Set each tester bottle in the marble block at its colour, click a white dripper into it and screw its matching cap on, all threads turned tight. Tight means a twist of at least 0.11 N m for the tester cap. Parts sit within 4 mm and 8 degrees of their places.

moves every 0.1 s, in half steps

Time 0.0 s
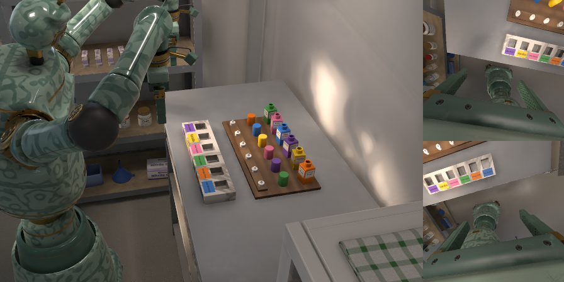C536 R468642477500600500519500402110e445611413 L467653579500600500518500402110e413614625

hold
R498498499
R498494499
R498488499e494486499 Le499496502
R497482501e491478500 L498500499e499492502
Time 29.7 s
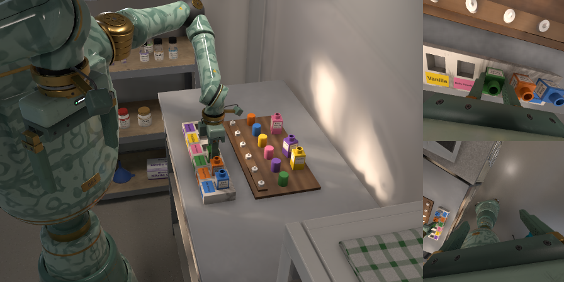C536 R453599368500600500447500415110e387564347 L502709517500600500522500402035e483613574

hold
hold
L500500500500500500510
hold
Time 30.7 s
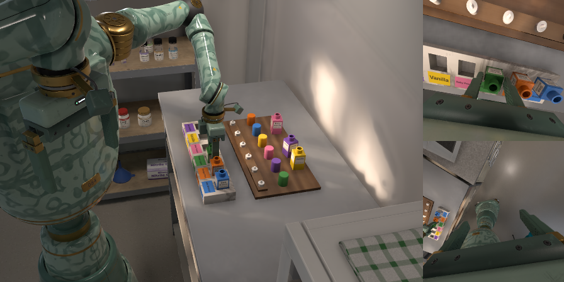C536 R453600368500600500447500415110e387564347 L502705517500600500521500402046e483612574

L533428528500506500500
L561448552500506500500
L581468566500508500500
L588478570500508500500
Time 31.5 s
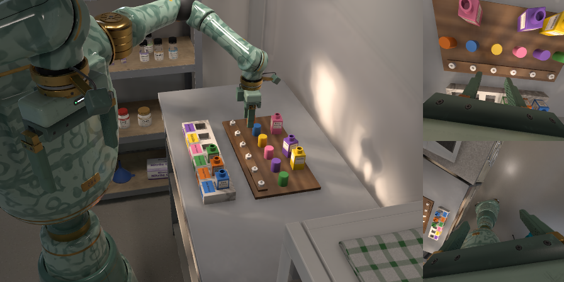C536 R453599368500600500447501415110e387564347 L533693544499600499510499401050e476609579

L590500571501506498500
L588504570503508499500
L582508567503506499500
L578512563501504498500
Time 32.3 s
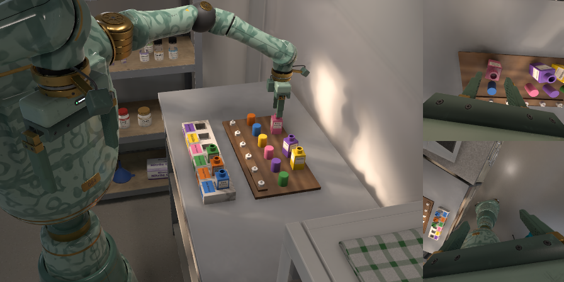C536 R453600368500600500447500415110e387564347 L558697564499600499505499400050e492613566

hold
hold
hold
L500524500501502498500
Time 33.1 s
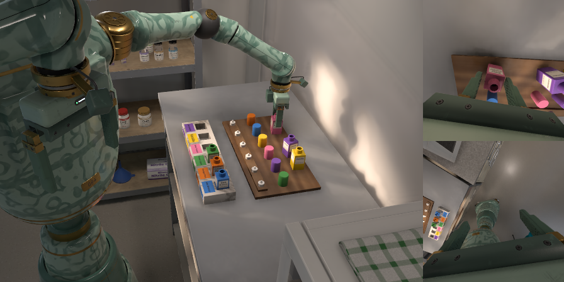C536 R453599368500600500447500415110e387563347 L558708564500600500504500400050e495617562

L500514500500500500500
hold
hold
hold
L500498500500500500479
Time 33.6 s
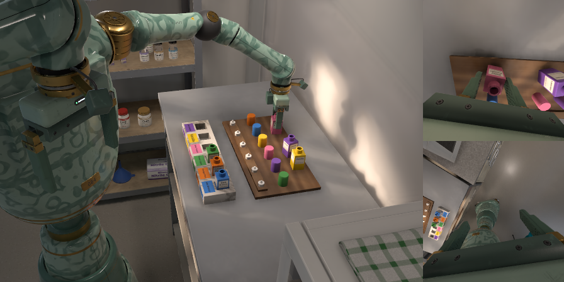C536 R453599368500600500447500415110e387563347 L558709564500600500504500400050e496618561

hold
hold
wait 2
L498500499500500500493
hold
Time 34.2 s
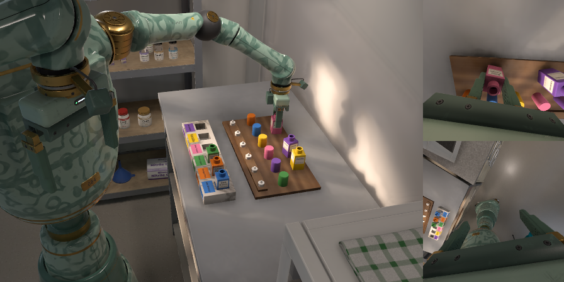C536 R453599368500600500447500415110e387563347 L558709564500600500504500400035e496618560

hold
L492468498
L480440492500496500500
L453434478500494500500
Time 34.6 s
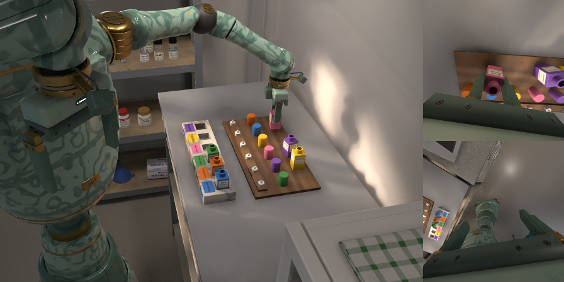C536 R453600368500600500447500415110e387563347 L555702563500600500506500400035e492614565

L428448465499492502500
L415462456499492502500
L408476452499492502500
L406486452499492502500e439494540
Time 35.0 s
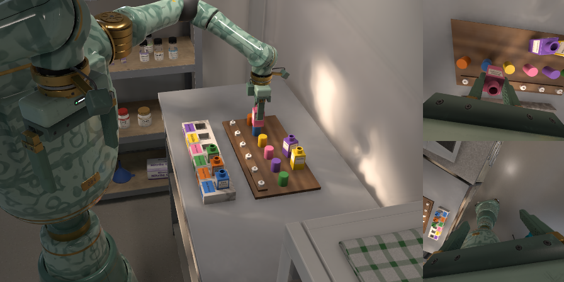C536 R453599368500600500447500415110e387563347 L538695554500600501511501401035e479609577

L403492452499492502500e444496534
L403496452499492502500e454496528
L403500452499492502500e460494520
L403506452499492502500e464494517
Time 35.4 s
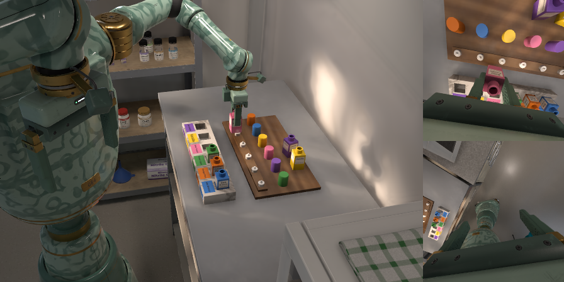C536 R453599368500600500447500415110e387563347 L518695543501600501517501402035e468608583

L405510453499492502500e474496511
L410516456499494502500e482494509
L419522461499496502500e494496504
L444526473e502502501
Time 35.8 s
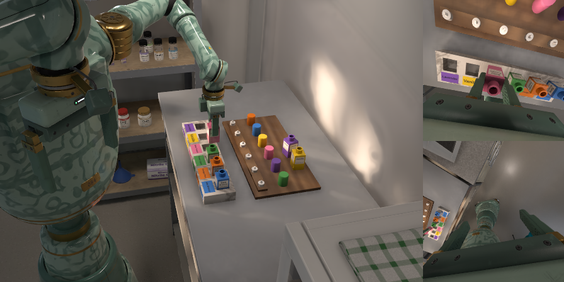C536 R453599368500600500447500415110e387563347 L500698534500600501521501402035e464607585

L470526484
L488516494
hold
hold
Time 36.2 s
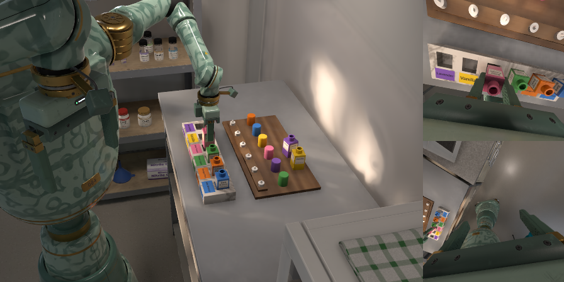C536 R453599368500600500447500415110e387564347 L498701533500600500521500402035e465608584

hold
hold
L500500500
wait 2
L498506499
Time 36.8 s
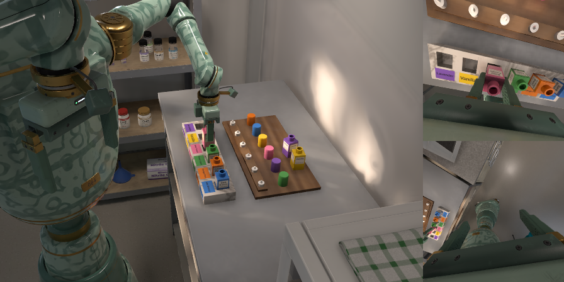C536 R453599368500600500447500415110e387564347 L498702533500600500521500402035e466608584

L500516500
L499524502
L499528502
L498526499
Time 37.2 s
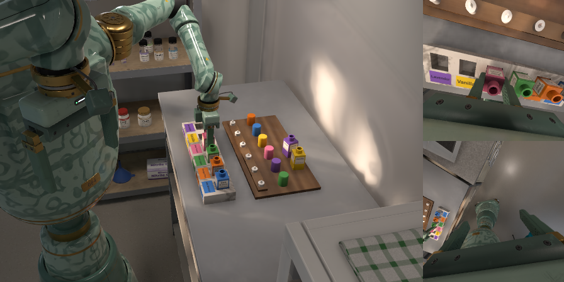C536 R453599368500600500447500415110e387564347 L498707533500600501521501402035e469609583

L500522500
hold
hold
L498500499
hold
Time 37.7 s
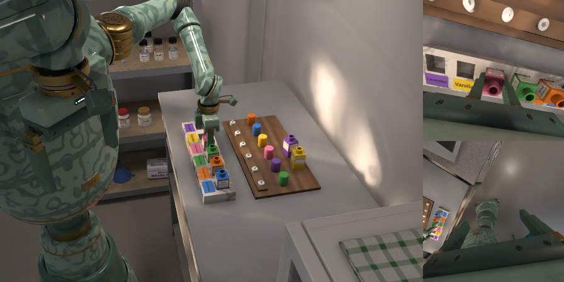C536 R453599368500600500447500415110e387564347 L498709533500600501521501402035e471609582

L500500500500500500510
hold
hold
hold
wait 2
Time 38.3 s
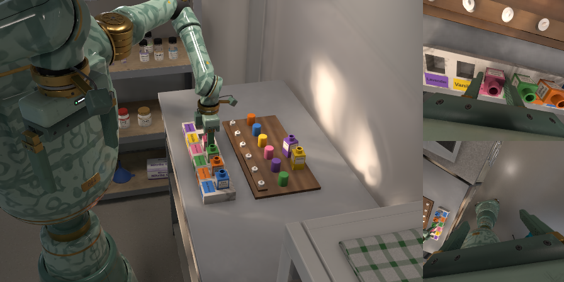C536 R453599368500600500447500415110e387564347 L498709533500600501521501402045e471609582

L500464500
L508430497500502500505
L542430488
L579450478500504500500
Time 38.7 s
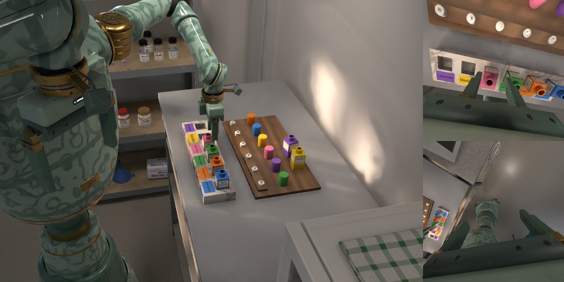C536 R452599368500600500447500415110e387564347 L504698531500600500520500402050e467607584

L602468472499504502500
L608480470500504500500
L608486470500504500500
L607488472501504498500
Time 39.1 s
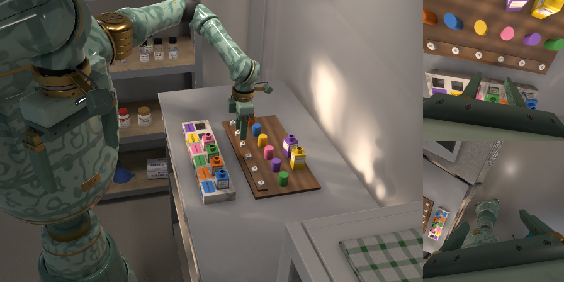C536 R453599368500600500447500415110e387564347 L526694526499600500517500401050e480610576

L608492470499504497500
L608496470499504497500e565504439
L608502470501504498500
L609502471501504498500
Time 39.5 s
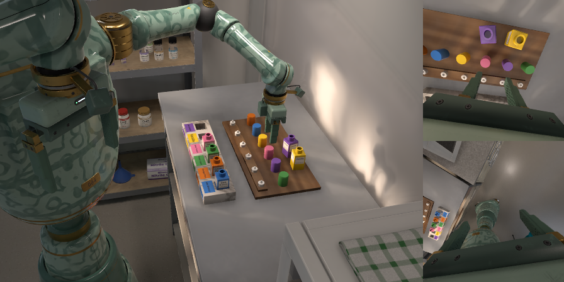C536 R453599368500600500447500415110e387563347 L549693520499600500514500401050e495611563

L604510473
L596514475
L572520483
L547522488
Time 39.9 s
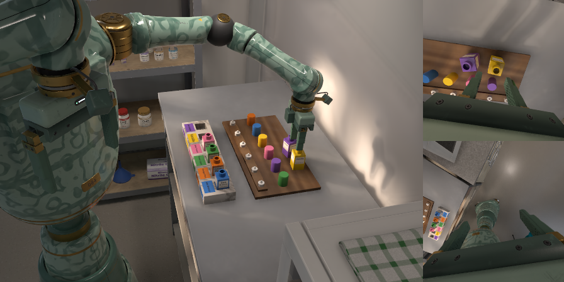C536 R453600368500600500447500415110e387563347 L567696515499600500513500401050e506616545

L522516496502502496500
hold
hold
hold
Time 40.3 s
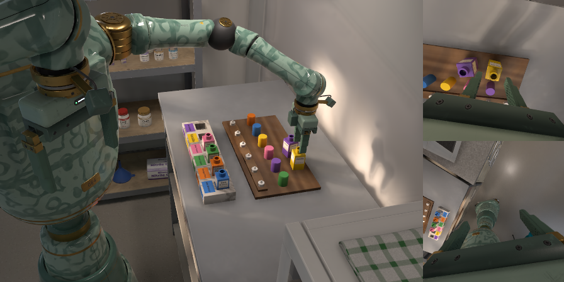C536 R453599368500600500447500415110e387563347 L569698515500600500513500401050e507617541

hold
L499522502
L499546502500502500500
L499554502
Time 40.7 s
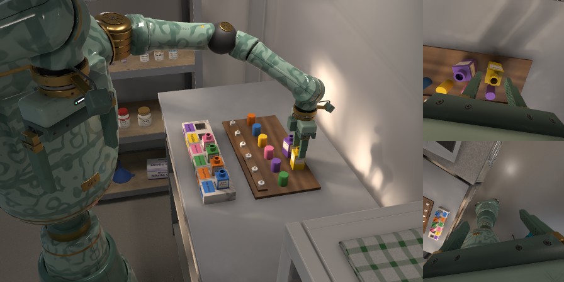C536 R453599368500600500447500415110e387564347 L569704515500600500512500401050e507620540

L501544503
L500528500
L498514499
hold
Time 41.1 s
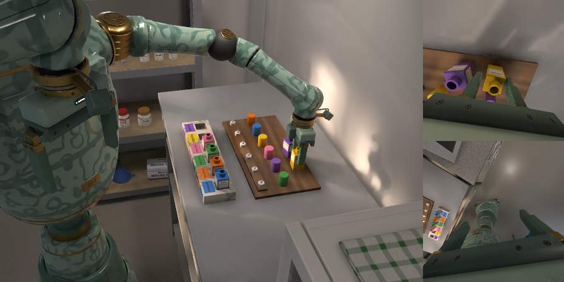C536 R453599368500600500447500415110e387564347 L569710515500600500512500401050e508624537

hold
L499500502500500500479
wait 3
L500500500500500500492
hold
hold
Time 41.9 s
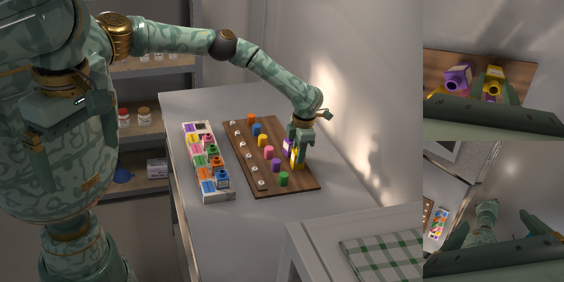C536 R453599368500600500447500415110e387564347 L569710515500600500512500401035e508624537

L490468506500500500504
L476436512
L449430525498498499500e472448585
L423442537499496502500e455450596
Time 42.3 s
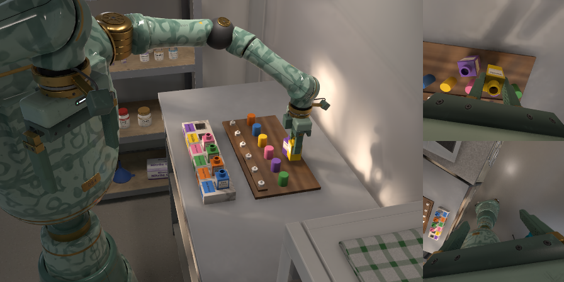C536 R453600368500600500447500415110e387564347 L564700517501600501512500401035e504617548

L406456544499494502500
L400466545
L397476548499496502500
L397482548
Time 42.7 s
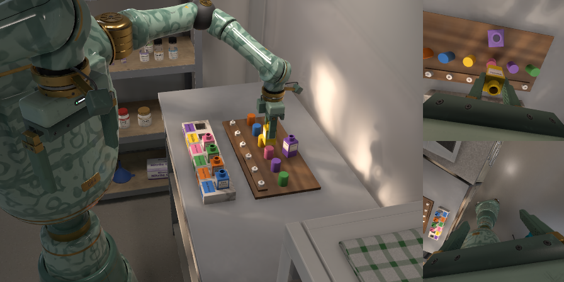C536 R453600368500600500447500415110e387563347 L544693526501600500515500401035e490611568

L397486548501496503500
L397490548501496503500
L397494548499496502500
L397498548499496502500e409492550
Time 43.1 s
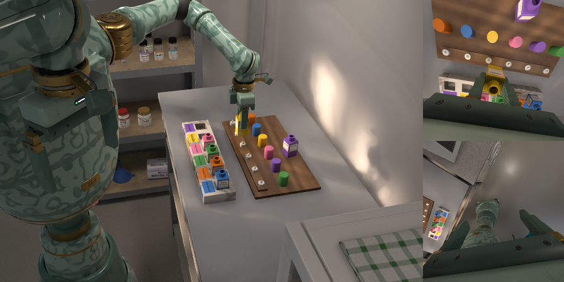C536 R453600368500600500447500415110e387563347 L522691536501600500518500402035e473608581

L397504548499496502500e403492545
L399512547499496502500e406492535
L405526545499496502500e412490527
L417536538e431494516
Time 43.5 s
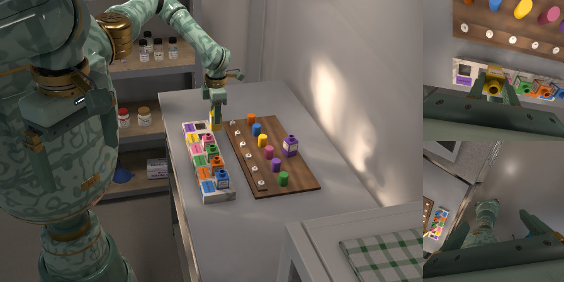C536 R453600368500600500447500415110e387564347 L501694546500600500521500402035e453606588

L448542523e470500505
L479540510e500506500
L496526503
hold
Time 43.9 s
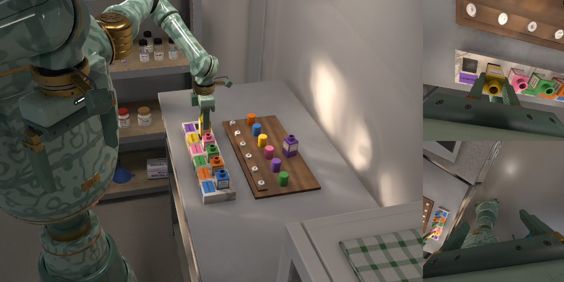C536 R453599368500600500447500415110e387563347 L494702549500600500521500402035e449607589

hold
hold
hold
hold
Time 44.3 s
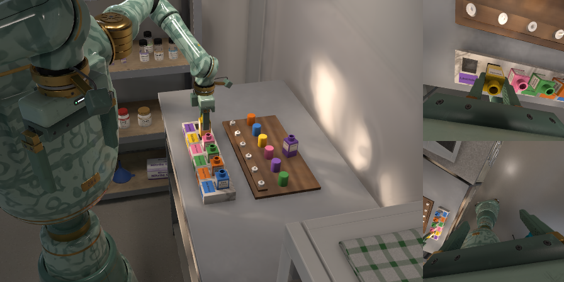C536 R453599368500600500447500415110e387563347 L494702549500600500521500402035e449607589

L498506499
L496514500500498500500
L497524501
L497528501
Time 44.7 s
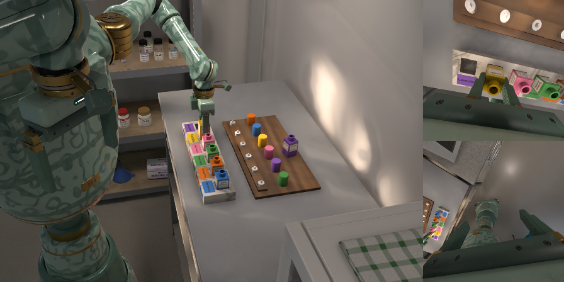C536 R453599368500600500447500415110e387563347 L494705549500600500522500402035e451608589

L500526500
L500520500
L498510499
hold
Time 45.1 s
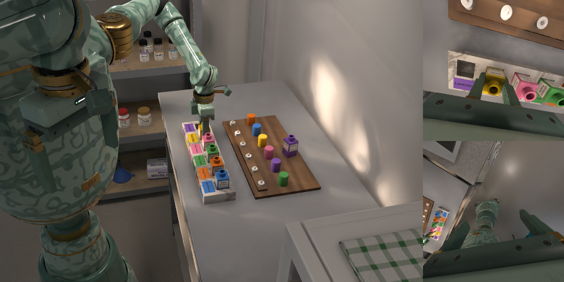C536 R453599368500600500447500415110e387563347 L494709549500600500521500402035e454608588

hold
hold
L500500500500500500510
hold
hold
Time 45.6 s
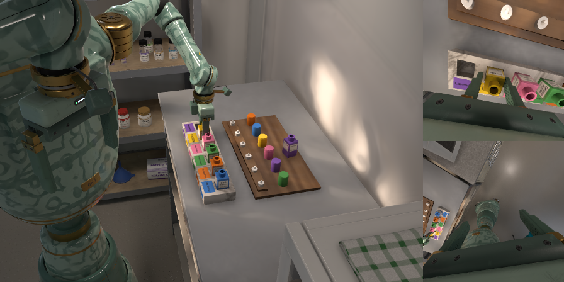C536 R453599368500600500447500415110e387563347 L494709549500600500521500402045e454608588

hold
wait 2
L503464499500498500500
L510430498500496500505
L539430489500494500500
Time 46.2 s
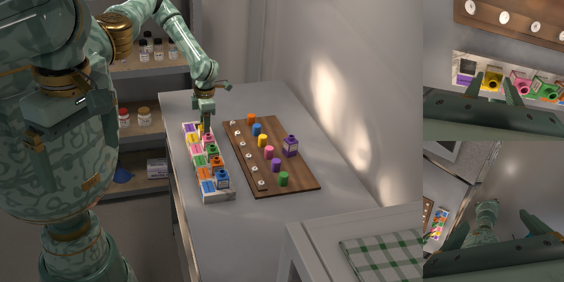C536 R453599368500600500447500415110e387563347 L495702549500600500523500403050e451606589

L576448479502492501500
L602468472502490501500e574514479
L609480471500490500500
L609486473500492500500
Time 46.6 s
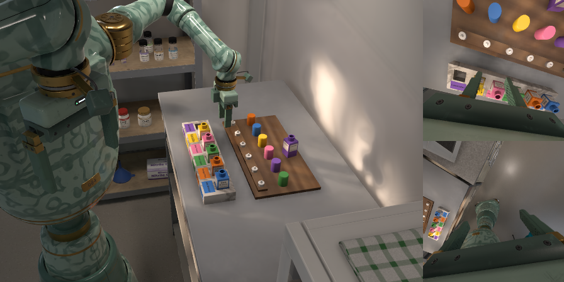C536 R453600368500600500447500415110e387564347 L514694544500600500529500404050e464608585

L604490473500492500500
L607494472501490498500
L609498471501490498500
L609502473501490498500
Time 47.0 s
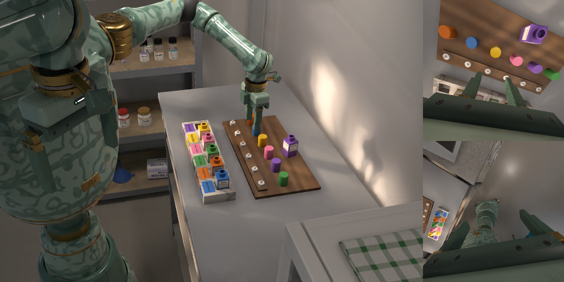C536 R453599368500600500447500415110e387564347 L537693538499600500536500407050e482610575

L609504473501492498500
L603508474501494498500
L595514477499494497500e565512421
L572520483
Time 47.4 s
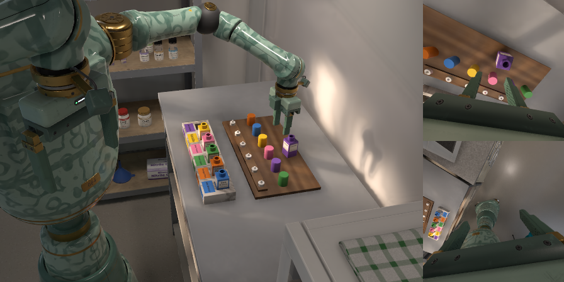C536 R453600368500600500447500415110e387564347 L559695533499600499541500409050e498613559

L548520489
L522514496
hold
hold
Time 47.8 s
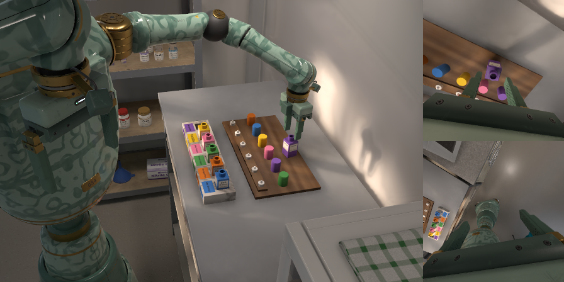C536 R453599368500600500447500415110e387564347 L565698531500600499541500409050e502615552

L499500502
hold
hold
L499500502
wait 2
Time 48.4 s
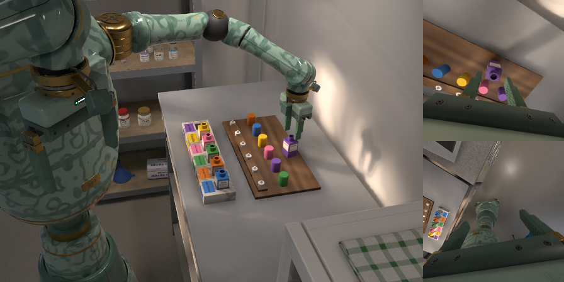C536 R453599368500600500447500415110e387564347 L565698531500600500541500409050e502615552

hold
L499522502
L497546501
L498552499
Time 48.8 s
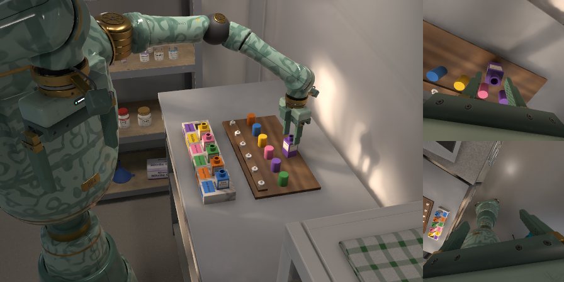C536 R453599368500600500447500415110e387564347 L565704531500600500541500409050e503617551

L500544500
L500528500
L500514500
L500504500
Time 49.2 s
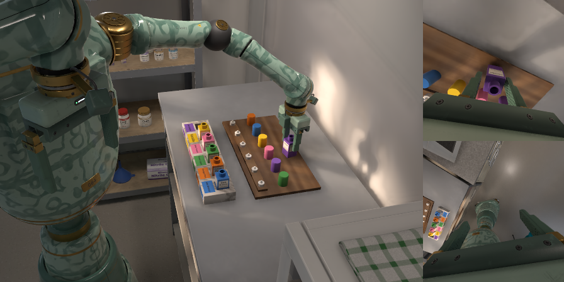C536 R453599368500600500447500415110e387564347 L565709531500600500541500409050e504621548

hold
hold
L497498501500500500479
hold
L500500500
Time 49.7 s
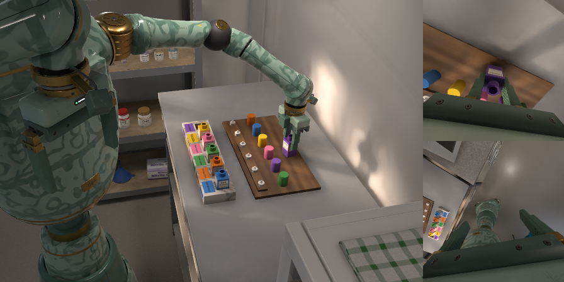C536 R453599368500600500447500415110e387564347 L565709531500600500541500409035e503621548

L500500500
hold
L500500500500500500493
hold
hold
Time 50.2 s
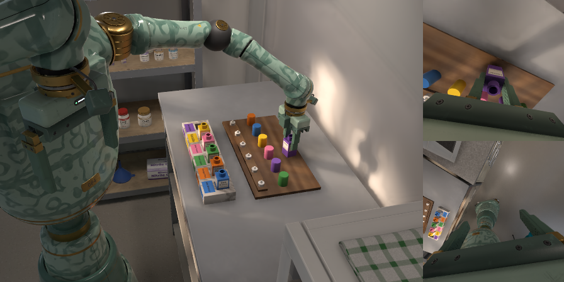C536 R453599368500600500447500415110e387564347 L565709531500600500541500409035e504621548

L491468504
L477436510500502500500
L450430524500506500500
L421442536500508500500
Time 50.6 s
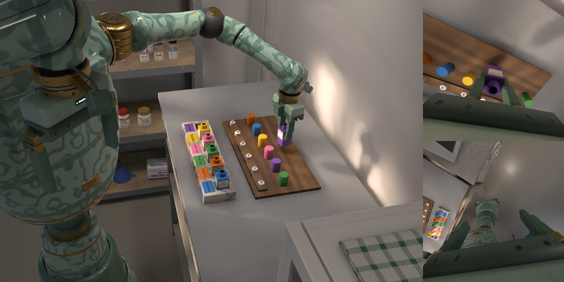C536 R453600368500600500447500415110e387564347 L558698535500600500539500408035e499615557

L406456544500508500500
L400468545499508502500
L397476546499508502500
L397482546501510503500
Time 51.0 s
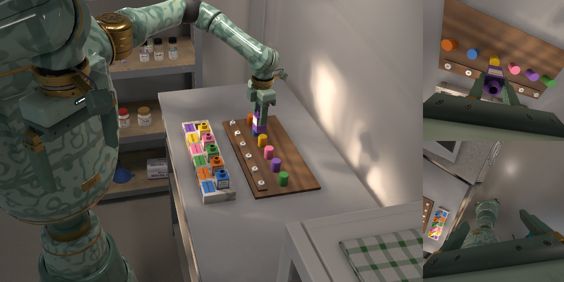C536 R453600368500600500447500415110e387564347 L537692544501600500533500406035e481610575

L397486548501510503500e410486557
L397490546499508502500e404490552
L397496546499508502500e401492544
L397500548499508502500e399488536
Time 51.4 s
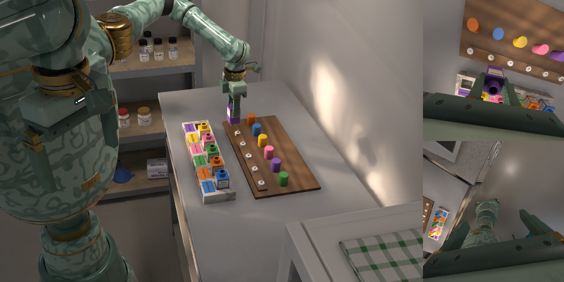C536 R453599368500600500447500415110e387563347 L516690553500600500527500404035e461607586

L395506547499508502500e395486529
L397512546500508500500e398490519
L406524542500508500500e411494511
L420536538e427500505
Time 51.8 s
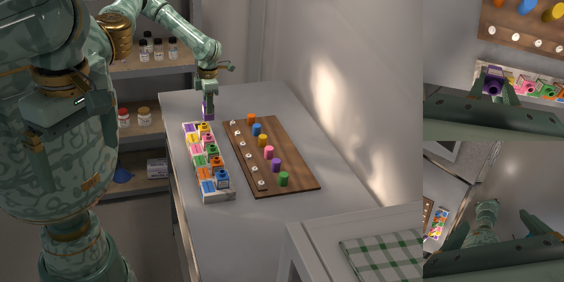C536 R453599368500600500447501415110e387564347 L495695562501600500522500402035e440605590

L451542522e465504502
L479540510e498514499
L496526503
hold
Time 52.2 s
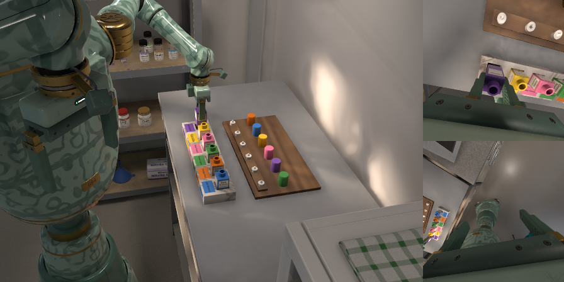C536 R453600368500600500447500415110e387564347 L491702564500600500522500402035e436607590

L500498500
hold
hold
hold
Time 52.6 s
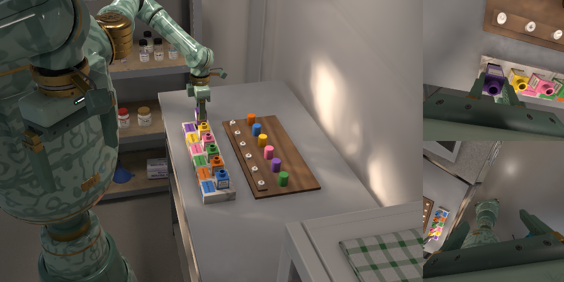C536 R453599368500600500447500415110e387563347 L490701564500600500522500402035e436607590

L497506501
L497516501500502500500
L497524501
L498528499
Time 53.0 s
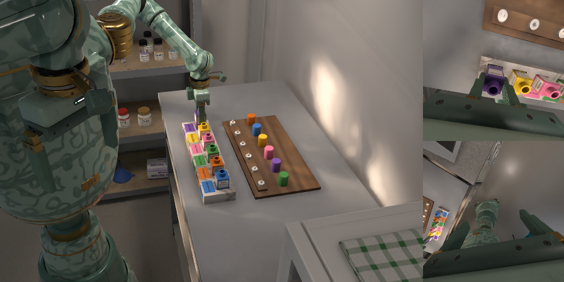C536 R453599368500600500447500415110e387563347 L490705564500600500521500402035e437608590

L500526500
L500520500e507512499
L500512500e503512499
hold
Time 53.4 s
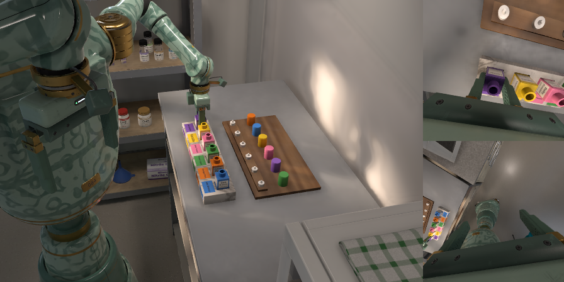C536 R453599368500600500447500415110e387564347 L490709564500600500521500402035e439610590

hold
hold
L500498500500500500510
hold
